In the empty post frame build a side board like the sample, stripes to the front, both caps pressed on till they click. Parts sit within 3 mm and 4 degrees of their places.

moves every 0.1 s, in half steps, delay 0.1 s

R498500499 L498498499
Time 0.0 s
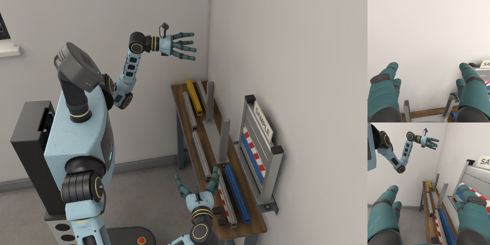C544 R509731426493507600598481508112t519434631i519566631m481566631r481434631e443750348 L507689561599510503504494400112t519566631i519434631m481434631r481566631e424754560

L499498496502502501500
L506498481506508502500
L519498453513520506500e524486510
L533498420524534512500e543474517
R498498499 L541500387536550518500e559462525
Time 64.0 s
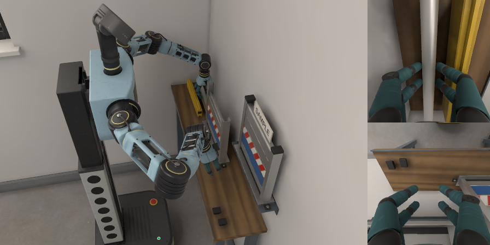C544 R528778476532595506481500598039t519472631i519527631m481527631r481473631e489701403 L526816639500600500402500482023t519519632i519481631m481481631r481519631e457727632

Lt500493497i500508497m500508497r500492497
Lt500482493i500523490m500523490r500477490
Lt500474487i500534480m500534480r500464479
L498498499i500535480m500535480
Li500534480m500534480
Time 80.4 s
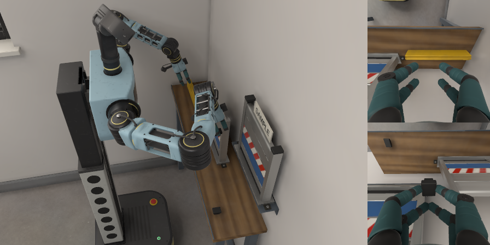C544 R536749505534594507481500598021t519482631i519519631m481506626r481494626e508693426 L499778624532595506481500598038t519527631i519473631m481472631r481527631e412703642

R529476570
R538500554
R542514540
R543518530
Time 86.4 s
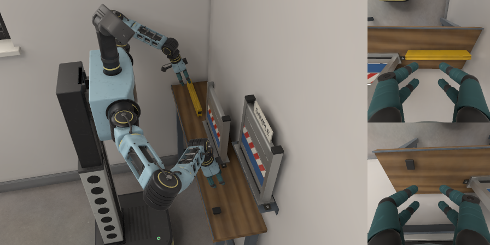C544 R531791464534594506483499599040t518472631i519528631m481527631r481473631e480709398 L499778624532595506481500598038t519527631i519473631m481472631r481527631e412703642

R508580427
R508566440
R507550452
R503528470
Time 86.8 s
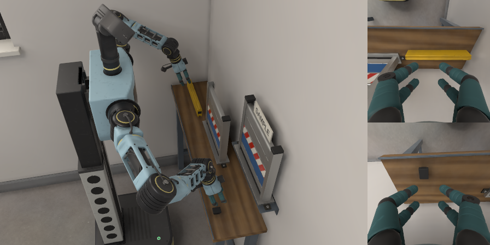C544 R533802454533594506484500599040t518472631i519528631m481527631r481473631e478710397 L499778624532595506481500598038t519527631i519473631m481472631r481527631e412703642

hold
hold
R498500499
hold
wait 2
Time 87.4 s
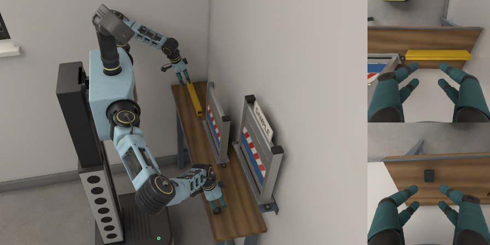C544 R533805451533594505484500599040t518472631i519528631m481527631r481473631e477711397 L499778624532595506481500598038t519527631i519473631m481472631r481527631e412703642

hold
R499498502
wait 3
R498500499
R495500496 B500500502
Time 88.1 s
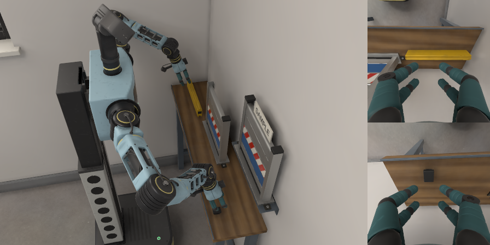C544 R533805452533594505484500599040t518472631i519528631m481527631r481473631e478711397 L499778624532595506481500598038t519527631i519473631m481472631r481527631e412703642

R492500491500502500500 B500500505
R490500484500504500500 B500500508
R486498479500506500500 B500500512
R484498472500508500500 B500500515
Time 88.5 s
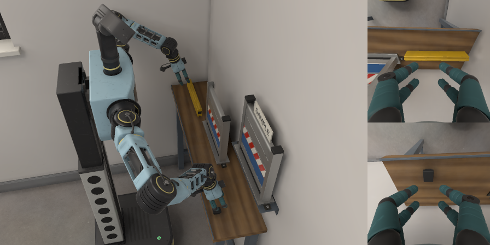C544 R533805452533594505484500599040t518472631i519528631m481527631r481473631e478711397 L497778625531595507479500598038t519527631i519473631m481472631r481527631e410703642

R479498466500510500500 B500500517
R478500462500510500500 B500500519
R475500459500510500500 B500500521
R474500456500510500500 B500500522
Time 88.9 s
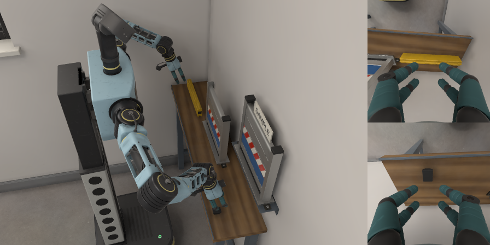C544 R534805453533594506484500599040t518472631i519528631m481527631r481473631e479710398 L491778629531595508474500597038t519527631i519473631m481472631r481527631e404703641

R474500456500512500500 B500500522
R474500456500512500500 B500500522
R474500456500512500500 B500500522
R475500459500510500500 B500500520
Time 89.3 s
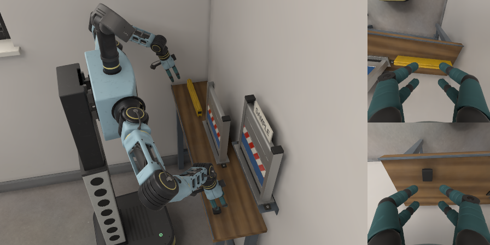C544 R534805453533594506484500599040t518472631i519528631m481527631r481473631e480708399 L483778634530595510468500595038t519527631i519473631m481472631r481527631e395703640

R476500461500510500500 B500500518
R480498464500508500500e461496490 B500500516
R484498470500508500500e468498490 B500500514
R486498477e475498492 B500500510
